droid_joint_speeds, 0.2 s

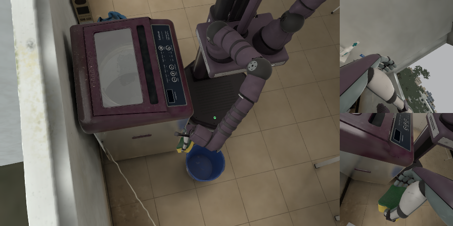R joints -24 63 -69 91 34 67 163, 500 -450 913, 28 -26 -92, -86 36 -36, 71, tips 16 -1 140, 21 84 140, 4 86 140, -12 89 136, -28 82 121. L joints -19 -12 -7 94 64 44 14, 489 78 1555, 0 -99 10, -100 0 -1, 114, tips 15 24 137, 21 -109 141, 4 -109 141, -13 -110 136, -28 -111 118. Torso joints 578. Camera 830 -706 2386, -32 14 -94, 23 97 7

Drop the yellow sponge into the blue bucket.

[0.20, 0.20, 0.37, -0.05, 0.30, -0.31, -0.03, 0.51, 0.000, 0.000, 0.000, 0.000, 0.000, 0.000, 0.000, 0.000, 0.000, 0.000, 0.000, 0.000, 0.000, 0.000, 0.000, 0.00, 0.00, 0.00, 0.00, 0.00, 0.00, 0.00, 0.00, 0.000, 0.000, 0.000, 0.000, 0.000, 0.000, 0.000, 0.000, 0.000, 0.000, 0.000, 0.000, 0.000, 0.000, 0.000, 0.000]
